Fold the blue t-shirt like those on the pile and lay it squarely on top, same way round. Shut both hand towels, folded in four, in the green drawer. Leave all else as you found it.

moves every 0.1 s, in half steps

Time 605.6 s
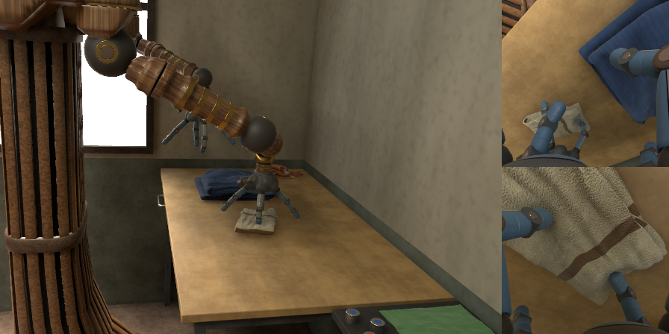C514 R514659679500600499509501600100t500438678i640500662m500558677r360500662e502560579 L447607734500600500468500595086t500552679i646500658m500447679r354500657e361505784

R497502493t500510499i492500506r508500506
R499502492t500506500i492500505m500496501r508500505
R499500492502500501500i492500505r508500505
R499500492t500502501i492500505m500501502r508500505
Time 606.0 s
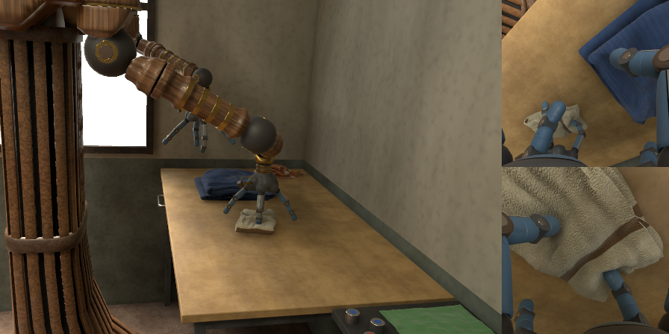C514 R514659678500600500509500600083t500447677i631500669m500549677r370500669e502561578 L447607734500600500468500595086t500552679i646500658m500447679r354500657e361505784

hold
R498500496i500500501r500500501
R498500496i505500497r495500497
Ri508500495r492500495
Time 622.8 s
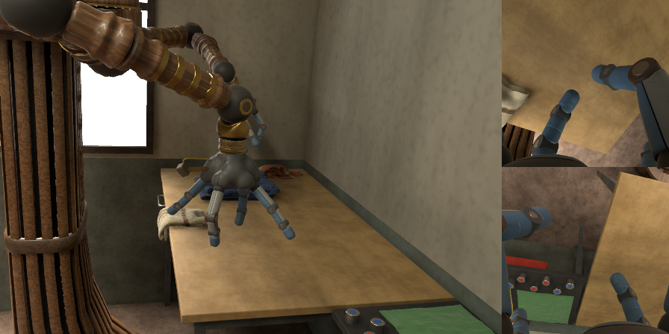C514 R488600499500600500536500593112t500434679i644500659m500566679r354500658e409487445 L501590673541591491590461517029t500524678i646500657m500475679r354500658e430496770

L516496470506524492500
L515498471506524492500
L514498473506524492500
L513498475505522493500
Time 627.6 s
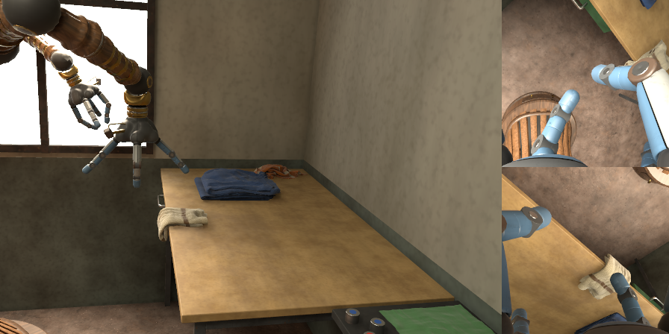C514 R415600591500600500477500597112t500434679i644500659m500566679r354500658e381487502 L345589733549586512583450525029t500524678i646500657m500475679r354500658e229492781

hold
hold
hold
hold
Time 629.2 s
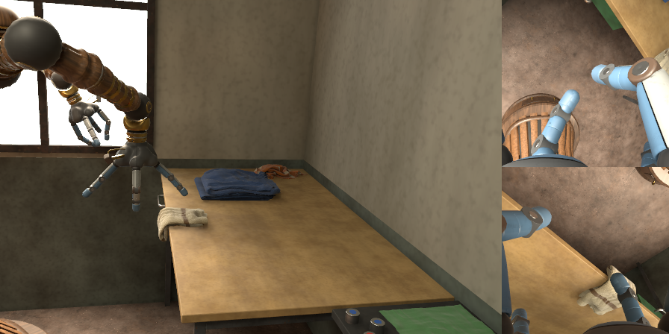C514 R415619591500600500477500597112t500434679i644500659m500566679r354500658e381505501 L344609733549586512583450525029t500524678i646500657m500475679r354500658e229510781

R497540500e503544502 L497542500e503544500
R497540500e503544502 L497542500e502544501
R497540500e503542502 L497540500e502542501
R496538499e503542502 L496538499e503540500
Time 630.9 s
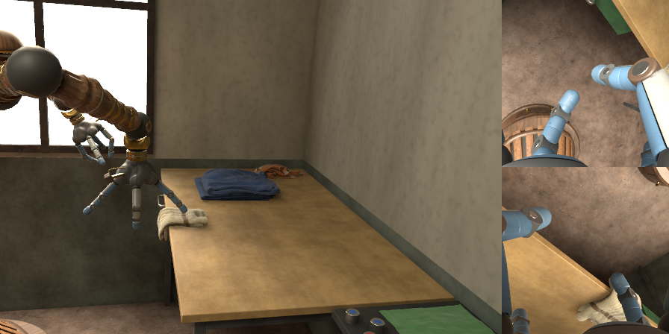C514 R415632591500600500477500597112t500434679i644500659m500566679r354500658e381519502 L349627736554583513580444524029t500524678i646500657m500475679r354500658e229533781

L516528511503500492500
L518528513502500490500
L519530511502500490500
L518532513504500491500
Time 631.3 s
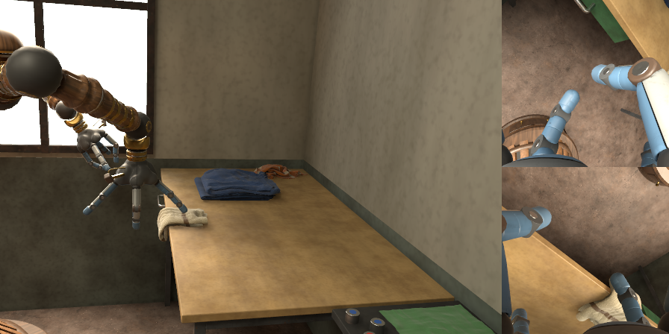C514 R415632591500600500477500597112t500434679i644500659m500566679r354500658e381519502 L353634738559579515576439522029t500524678i646500657m500475679r354500658e229543782

L521532512504500491500
L521532512502500490500
L521530512502500490500
L520530514504502491500
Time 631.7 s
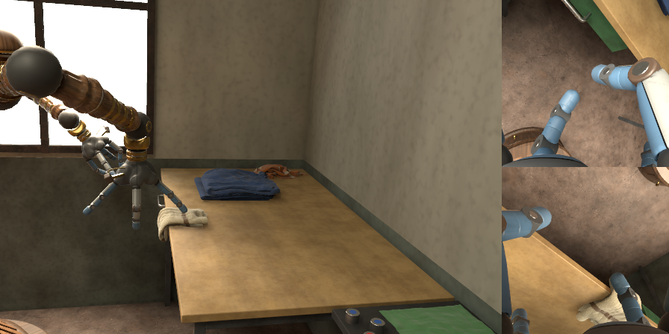C514 R415632591500600500477500597112t500434679i644500659m500566679r354500658e381519502 L359641741564575516572434521029t500524678i646500657m500475679r354500658e229554781

L518532513504502491500
L520532514502500490500
L519530511502500490500
L519528511504500491500
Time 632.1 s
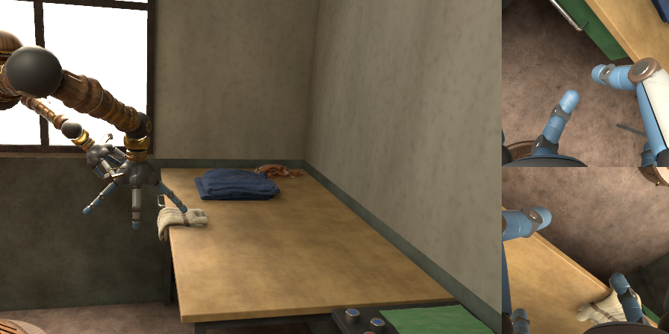C514 R415632591500600500477500597112t500434679i644500659m500566679r354500658e381519502 L364648744569570517567428518029t500524678i646500657m500475679r354500658e229564779

L516528511504500491500
L516526511502500490500
L516524511501500491500
L515524510503500492500
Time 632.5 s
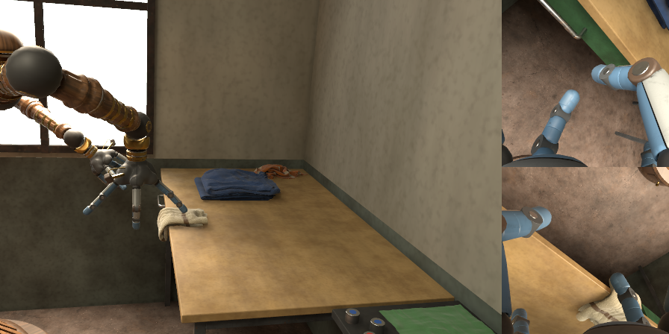C514 R415632591500600500477500597112t500434679i644500659m500566679r354500658e381519502 L368654747574565518563424517029t500524678i646500657m500475679r354500658e228573777

L513522509503500492500
L511520508502500494500
L507510505
L499502502501500498500
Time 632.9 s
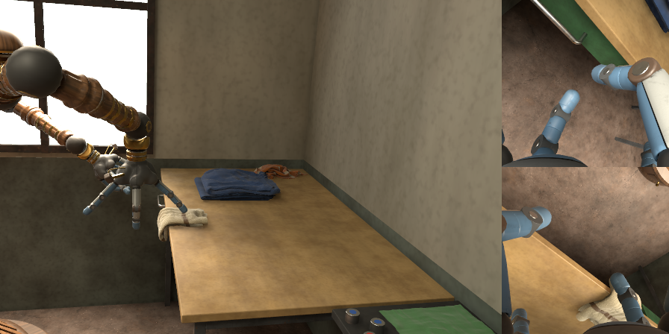C514 R415632591500600500477500597112t500434679i644500659m500566679r354500658e381519502 L372658749576562519560421516029t500524678i646500657m500475679r354500658e228579775

hold
hold
L503502502
L511506505501502498500
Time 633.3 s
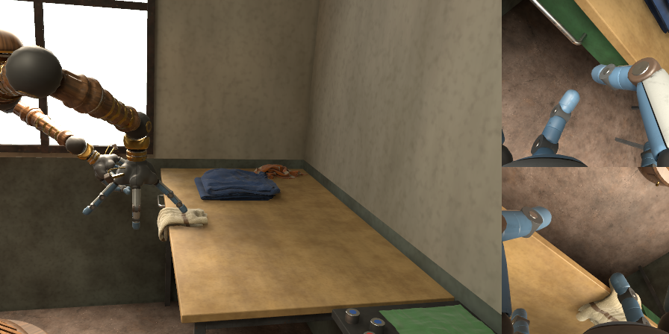C514 R415632591500600500477500597112t500434679i644500659m500566679r354500658e381519502 L372659749576562520560421515029t500524678i646500657m500475679r354500658e228579775

L513508506
L513510506
L515510506
L517510507500502497500
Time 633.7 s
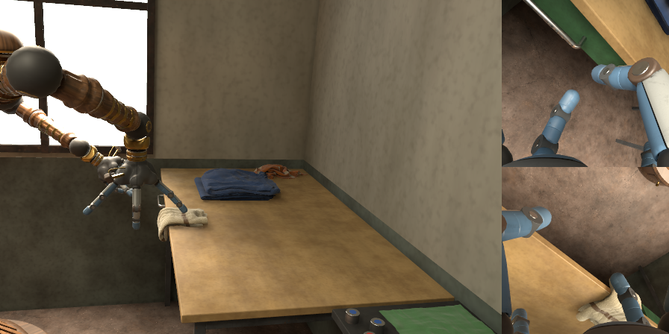C514 R415632591500600500477500597112t500434679i644500659m500566679r354500658e381519502 L375661750577561519559421515029t500524678i646500657m500475679r354500658e231581774

L516512509
L516512509501502498500
L518510510501502498500
L519510508e515514493
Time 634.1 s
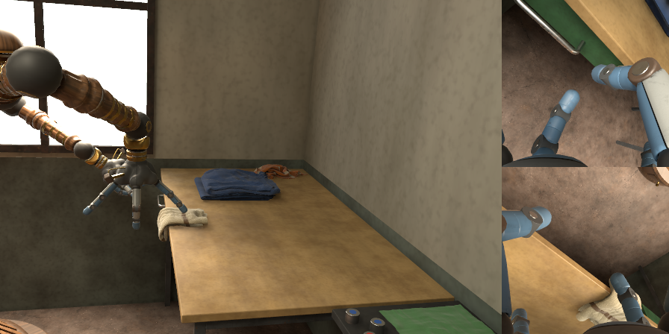C514 R415632591500600500477500597112t500434679i644500659m500566679r354500658e381519502 L380664752578560518558420513029t500524678i646500657m500475679r354500658e234582774

L517512507e513516492
L514512508500502497500e513510495
L514510508e515508496
L514510508
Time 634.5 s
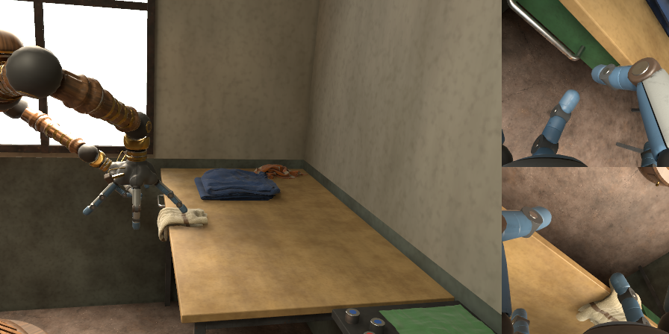C514 R415632591500600500477500597112t500434679i644500659m500566679r354500658e381520502 L384667754579559517558419513029t500524678i646500657m500475679r354500658e237585772

L513508506
L510506507501500498500
hold
L500500500
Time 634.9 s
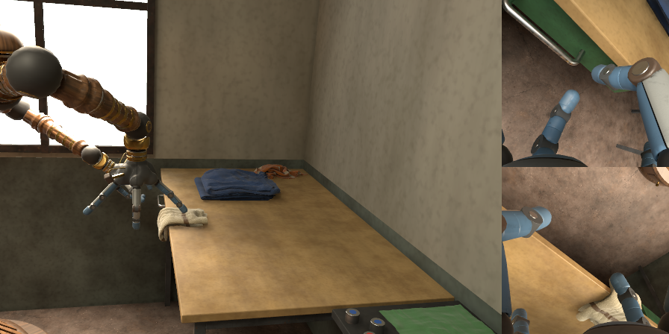C514 R415632591500600500477500597112t500434679i644500659m500566679r354500658e381520502 L387668755579559517557419512029t500524678i646500657m500475679r354500658e239586772

hold
hold
L497502508t500498500m500503500
L497506515t500498499i499500501m500504498r501500501
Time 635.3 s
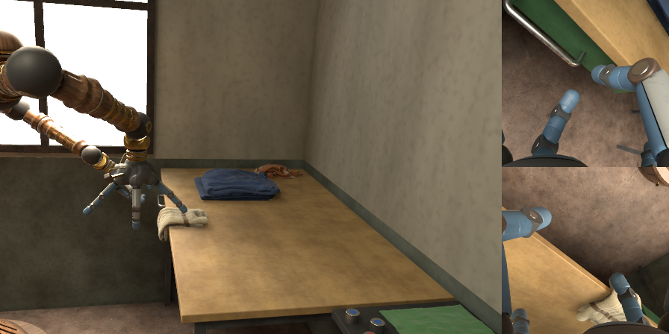C514 R415632591500600500477500597112t500434679i644500659m500566679r354500658e381520502 L387669756579559517557419512029t500524678i646500657m500476679r354500658e239586771

L497508518t500495498i494500505m500508496r505500504
L499508519501502498500t500501500i500500501m500501500r499500500
L498510520t500499499i499500501m500503499r500500501
L497510522t500497499i495500504m500505498r505500504
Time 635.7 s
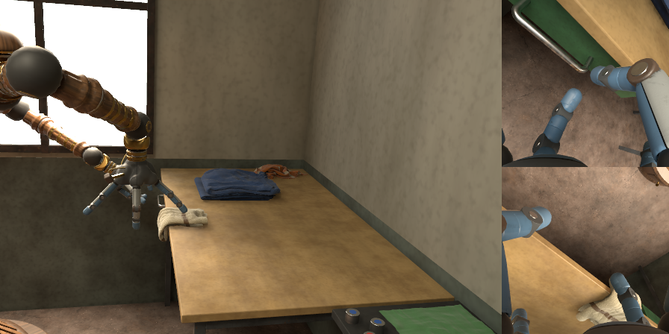C514 R415632591500600500477500597112t500434679i644500659m500566679r354500658e381520502 L387671760580558517557419511023t500522678i644500659m500480677r355500658e239587771

L498510523t500494497i492500506m500509495r508500506
L497512525500498497500t500495498i492500506m500507496r510500508
L498512523t500505503i506500495m500493504r492500493
L497512525501500498500t500503502i507500495m500495503r489500491
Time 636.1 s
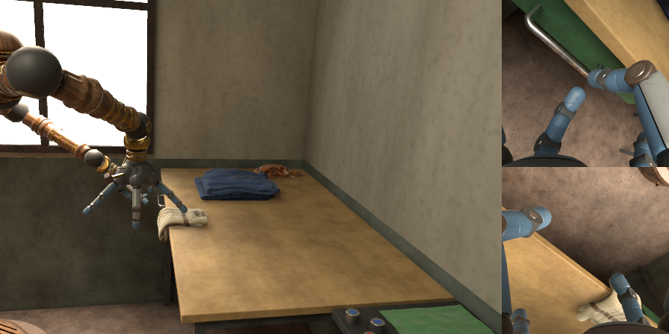C514 R415632591500600500477500597112t500434679i644500659m500566679r354500658e381520501 L387674765580557517556418512011t500518676i638500664m500487674r367500668e238588771

L498510523t500504503i508500493m500492505r487500489
L498510523t500499500i502500498m500500501r493500494
L500508522500500497500t500501501i501500499m500497502
L498508520r495500496
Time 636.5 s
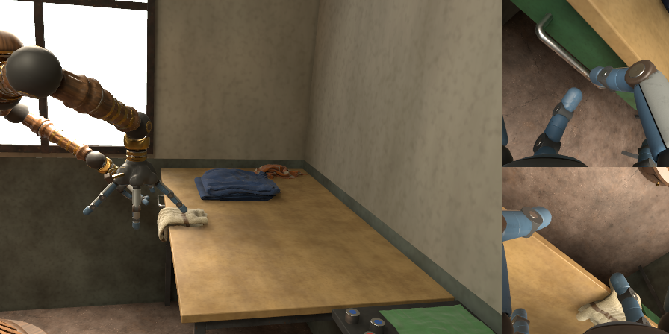C514 R415632591500600500477500597112t500434679i644500659m500566679r354500658e381520501 L387677771581556517555417512021t500521678i642500661m500480678r357500660e238589770

L497508518i503500497
L499506516i504500496
L499504509r499500499
hold
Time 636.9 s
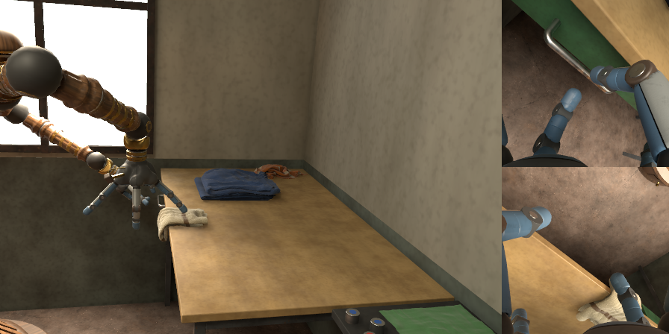C514 R415632591500600500477500597112t500434679i644500659m500566679r354500658e381520501 L387678774581556517555417512023t500522679i642500661m500479679r354500657e238590770

hold
hold
L500500500
L503502502
L506504502
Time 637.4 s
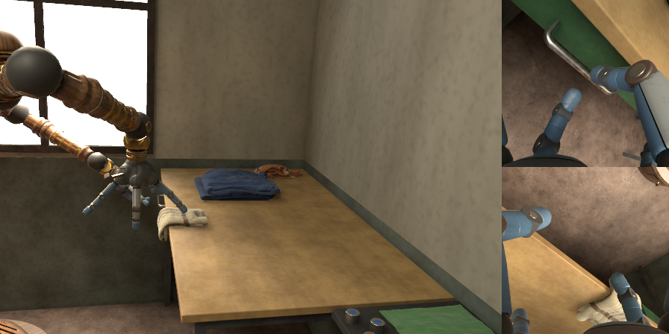C514 R415632591500600500477500597112t500434679i644500659m500566679r354500658e381520501 L388679774581556517555417512023t500522679i643500661m500479679r354500658e239590770

L507504500
L507504500
L506504502
L505506503
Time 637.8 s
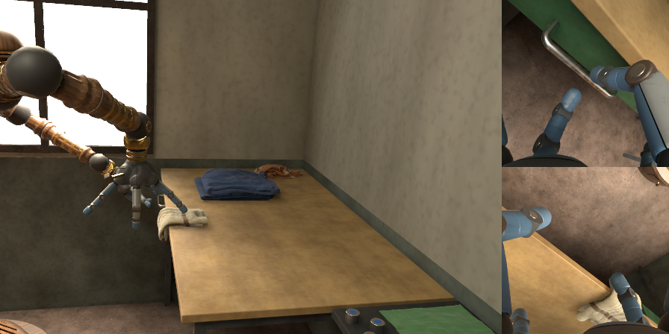C514 R415632591500600500477500597112t500434679i644500659m500566679r354500658e381520501 L390680774581556517555417512023t500522679i643500661m500479679r354500658e241591769

L506504502
L506504502
L508504503
L508504503
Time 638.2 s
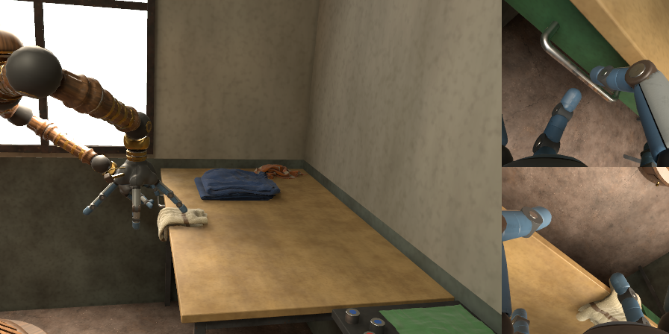C514 R415632591500600500477500597112t500434679i644500659m500566679r354500658e381520501 L392682775581556517555417512023t500522679i643500661m500479679r354500658e243592768

L506504502
L506506502
L506506502
L504504501
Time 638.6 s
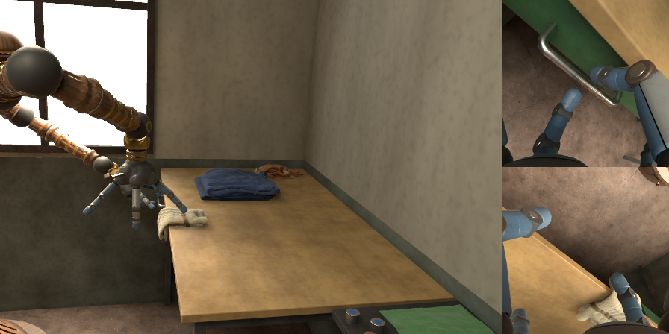C514 R415632591500600500477500597112t500434679i644500659m500566679r354500658e381519501 L394683775581556517555417512023t500522679i643500661m500479679r354500658e245593767

L506504502
L506506502
L507506500
L506504502
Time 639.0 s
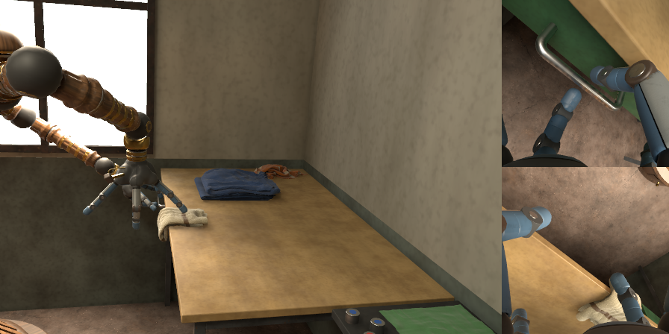C514 R415632591500600500477500597112t500434679i644500659m500566679r354500658e381519501 L396685776581556517555417512023t500522679i643500661m500479679r354500658e247594766

L505504503
L506504502
L507504500
L508504503501498498500
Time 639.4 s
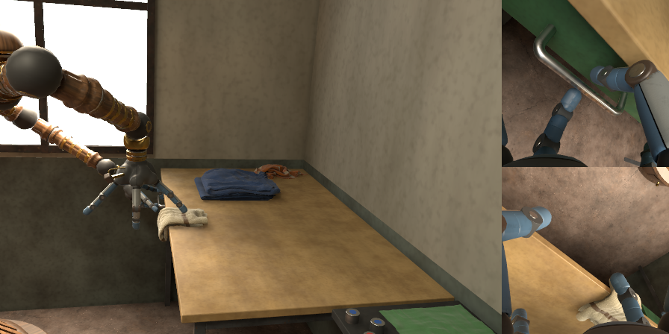C514 R415632591500600500477500597112t500434679i644500659m500566679r354500658e381519501 L398686776581556517555417512023t500522679i643500661m500479679r354500658e250594765

L505504503
L502502501
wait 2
Li503500497m500501500
Lt500495500m500505500
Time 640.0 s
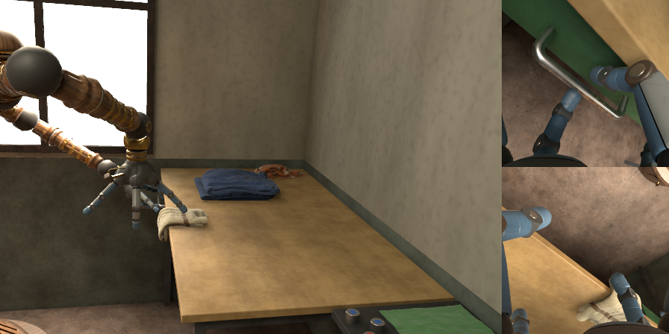C514 R415632591500600500477500597112t500434679i644500659m500566679r354500658e381519501 L399687777581556518554417512023t500522679i642500661m500479679r354500658e250596764

hold
Lt500495500i504500496m500505500
Lt500495500m500506500
Lt500495500m500505500
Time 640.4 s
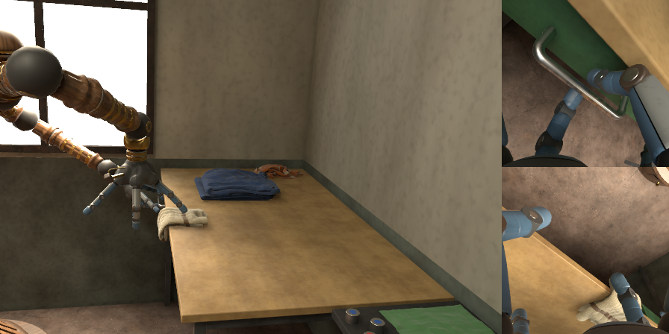C514 R415632591500600500477500597112t500434679i644500659m500566679r354500658e381519501 L399687777581556518554417512012t500516679i641500662m500484679r354500658e250596764

Lt500495500m500506500
Lt500495500m500506499
Lt500495500m500506499
Lt500495500m500501499
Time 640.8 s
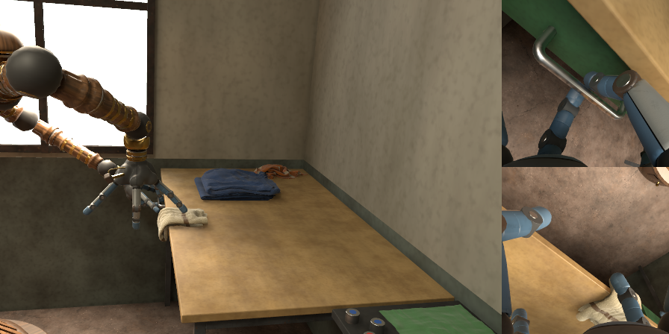C514 R415632591500600500477500597112t500434679i644500659m500566679r354500658e381519501 L399687777581556518554417512002t500511680i641500662m500489680r354500658e250596764

Lt500494495i504500497m500511493r502500501
Lt500484488i501500499m500526482r505500504
Lt500476481i496500503m500538470r508500506
Lt500475481i492500506m500538469r508500506
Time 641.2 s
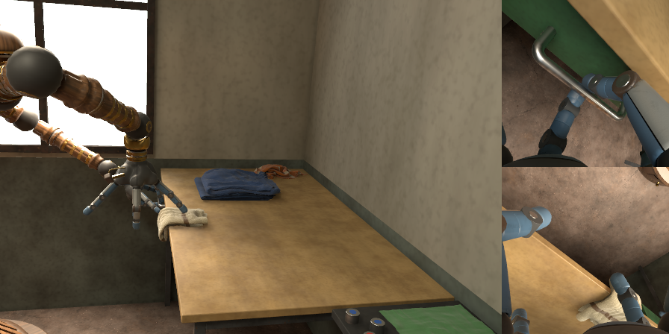C514 R415632591500600500477500597112t500434679i644500659m500566679r354500658e381519501 L399687777581556518554417512000t500508677i642500661m500492678r358500661e251596764

Li492500506m500535471r508500506
Lt500478484i492500506m500534472r508500506
Li492500505r508500505
Li492500505r508500505
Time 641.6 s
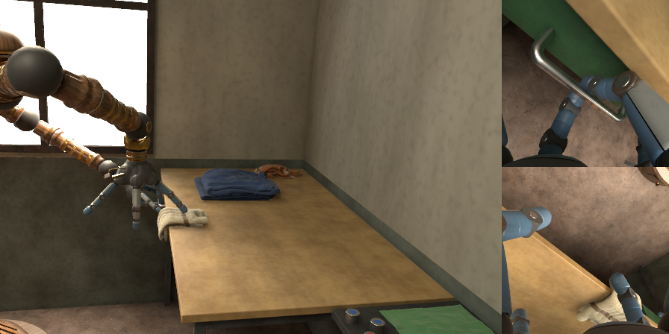C514 R415632591500600500477500597112t500434679i644500659m500566679r354500658e381519501 L400688777581556518554417512000t500506676i633500668m500494677r367500667e251596764

Li492500505r508500505
Li492500505r508500505
Li492500504r508500504
Li495500502r509500504
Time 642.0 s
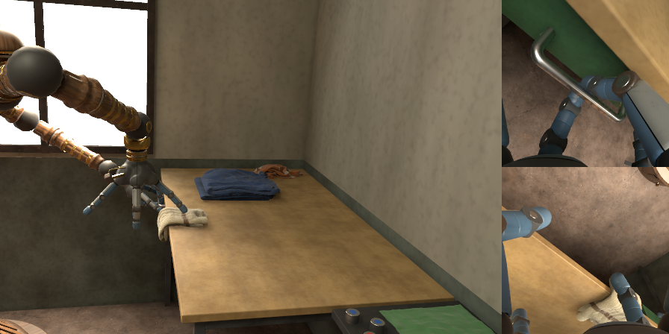C514 R415632591500600500477500597112t500434679i644500659m500566679r354500658e381519501 L400688777581556518554417512000t500506676i622500675m500494677r378500674e251596764

hold
Li496500501r504500502
hold
hold
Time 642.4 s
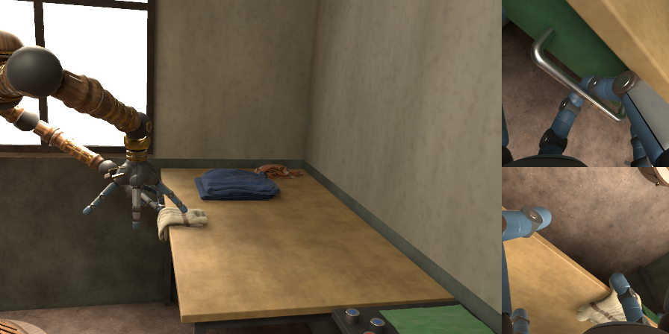C514 R415632591500600500477500597112t500434679i644500659m500566679r354500658e381519501 L400688777581556518554417512000t500506676i616500676m500494677r384500676e251596764

L483492496
L476492496
L472492495
L470492494
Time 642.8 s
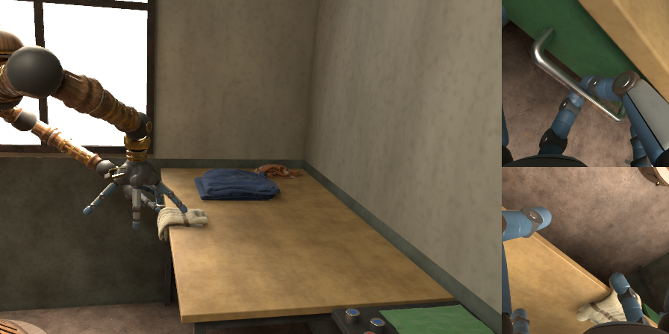C514 R415632591500600500477500597112t500434679i644500659m500566679r354500658e381519501 L397688776581556518554417512000t500506676i616500676m500494677r384500677e249597764

L470492494
L470492494
L470492494
L470492494
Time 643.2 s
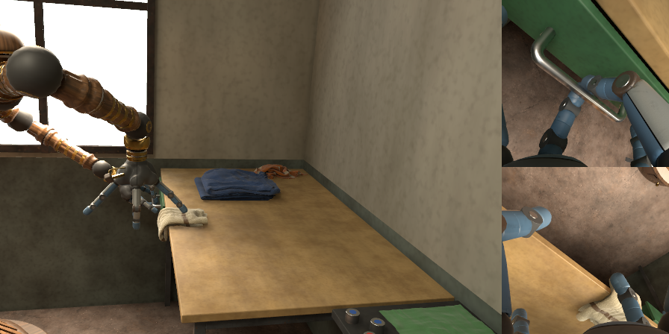C514 R415632591500600500477500597112t500434679i644500659m500566679r354500658e381519501 L392688775581556518554417512000t500506676i616500676m500494677r384500677e244597765

L467492494
L466492493
L466492493
L466492493
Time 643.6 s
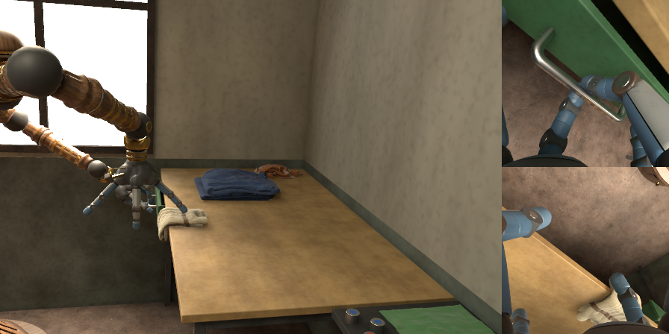C514 R415632591500600500477500597112t500434679i644500659m500566679r354500658e381519501 L387688774581556518554417512000t500506676i616500676m500494677r384500677e239598766

L466492493e472502502
L466492493e470502501
L466492493e472500502
L463492494e471498504
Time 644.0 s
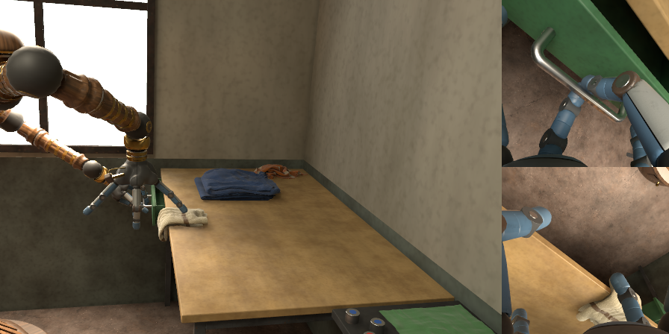C514 R415632591500600500477500597112t500434679i644500659m500566679r354500658e381519501 L383687773581556518554417512000t500506676i616500676m500494677r384500677e233599766

L463492494e471498504
L463492494e472498502
L463492494e472498502
L463492494e472498502
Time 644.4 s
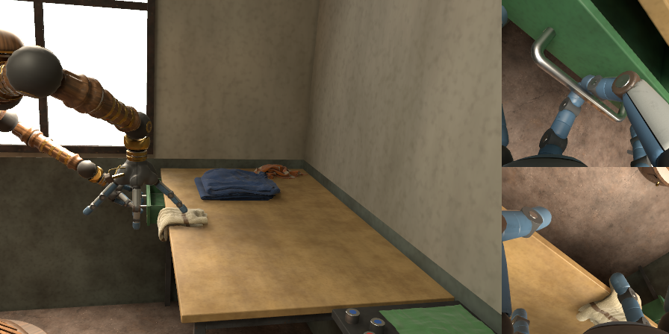C514 R415632591500600500477500597112t500434679i644500659m500566679r354500658e381519501 L376688772581556518554417512000t500506676i616500676m500494677r384500677e227599766

L463492494e472498502
L463492494e472498502
L463492494e470498501
L463492494e470496501
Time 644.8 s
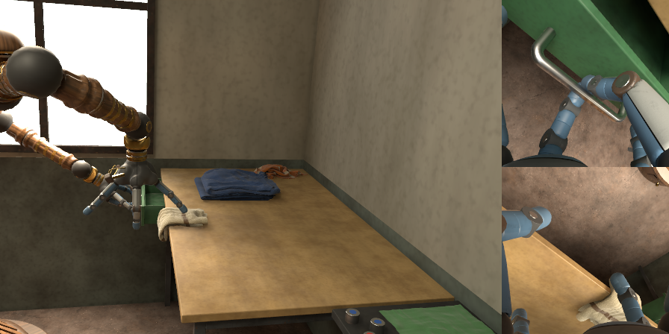C514 R415632591500600500477500597112t500434679i644500659m500566679r354500658e381519501 L371687770581556518554417512000t500506676i616500676m500494677r384500677e222600765

L463492494e471496499
L465492495e473496501
L465494495e473496501
L465492495e473496501
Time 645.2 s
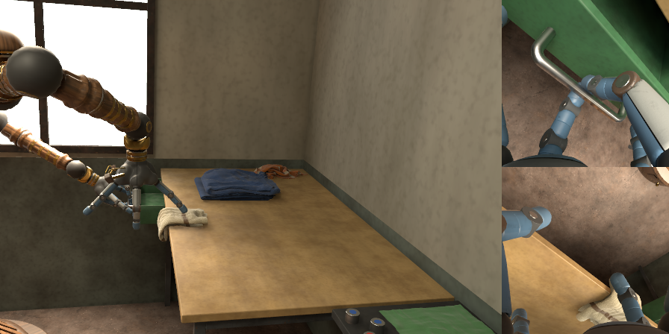C514 R415632591500600500477500597112t500434679i644500659m500566679r354500658e381519501 L365688769581556518554417512000t500506676i616500676m500494677r384500677e216600765

L463492496e471496499
L465492495e471496499
L465492495e474496499
L466494496e474494499
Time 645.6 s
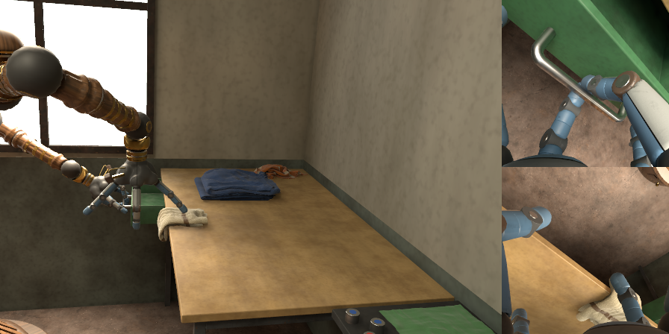C514 R415632591500600500477500597112t500434679i644500659m500566679r354500658e381519501 L360688768581556518554417512000t500506676i616500676m500494677r384500677e211600764

L466494496e474494499
L466492496e474494499
L468492497e476494500
L470494498e477496498
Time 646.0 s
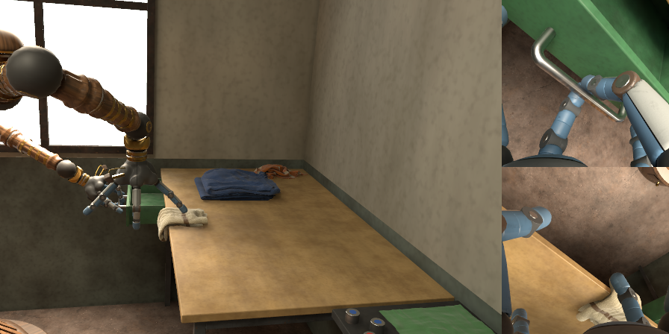C514 R415632591500600500477500597112t500434679i644500659m500566679r354500658e381519501 L356688767581556518554417512000t500506676i616500676m500494677r384500677e206600763

L471494497e477494498
L471492497e478494500
L470492498e478494500
L472494498e480494498
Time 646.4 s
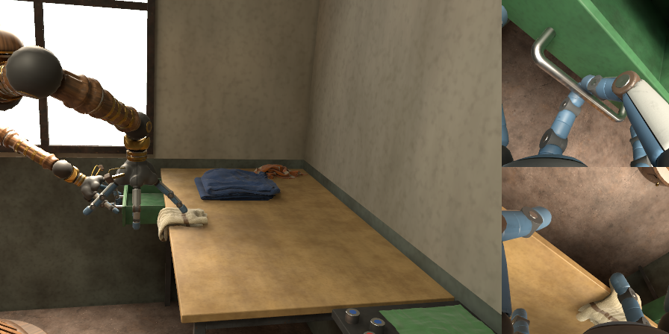C514 R415632591500600500477500597112t500434679i644500659m500566679r354500658e381520501 L352688766581556518554417512000t500506676i616500676m500494677r384500677e202600762

Le486494500
hold
L489492502
hold
L487494501t500479485i500500501m501535471
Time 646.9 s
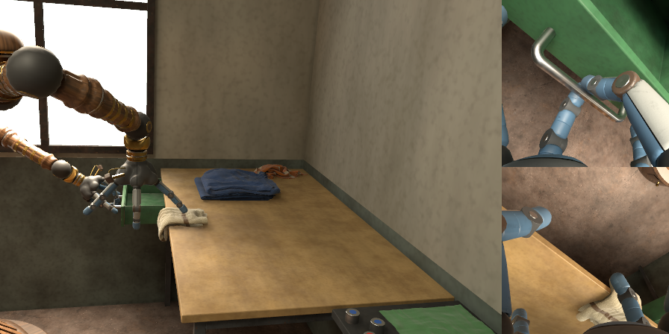C514 R415632591500600500477500597112t500434679i644500659m500566679r354500658e381520501 L351688766581556518554417512000t500506676i616500676m500494677r384500677e201600762

L483494500
L478492500
L478492500
L478492500
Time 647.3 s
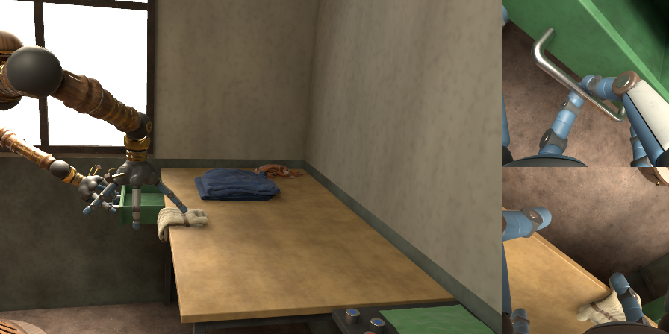C514 R415632591500600500477500597112t500434679i644500659m500566679r354500658e381519501 L349688765581556518554417512000t500506676i616500677m500494677r384500677e199600762

L477492498
L477492498
L477492498
L478492500
